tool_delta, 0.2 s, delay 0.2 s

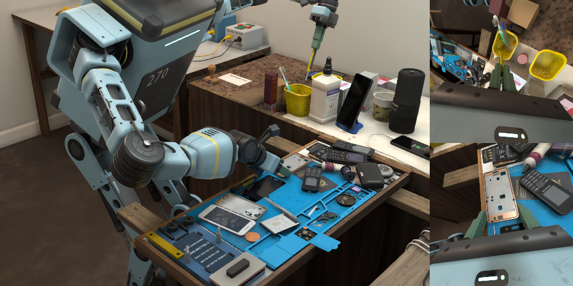R 178 754 1254, 55 64 54, 69 1 -72, 67. L 344 526 1688, -26 91 -33, 57 42 70, 6. Base. Camera 1535, 0 47 88, 100 0 0

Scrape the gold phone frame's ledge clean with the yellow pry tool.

R500500501501500499490 L501408516474502507494 B500500500
